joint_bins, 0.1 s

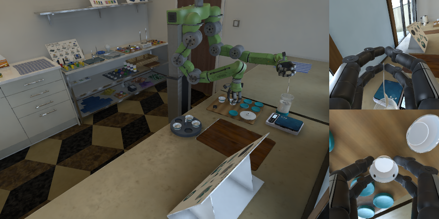R joints -10 -34 65 83 117 152 -6, 396 -144 40, 0 1 -100, -67 75 0, 32, tips 19 -24 146, 18 24 146, -18 24 146, -18 -25 146. L joints -7 18 60 16 -112 79 146, 679 -108 294, 28 -96 3, -92 -28 -26, 0, tips 18 7 146, 18 -6 145, -18 -7 146, -18 7 146. Torso joints 757. Base. Camera 630 -1421 759, -46 71 -54, 85 52 -5

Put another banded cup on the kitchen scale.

128 123 140 124 122 135 122 34 128 128 128 128 128 128 128 128 128 128 128 128 128 128 128 128 128 128 128 0 128 128 128 128 128 128 128 128 128 128 128 128 128 128 128 128
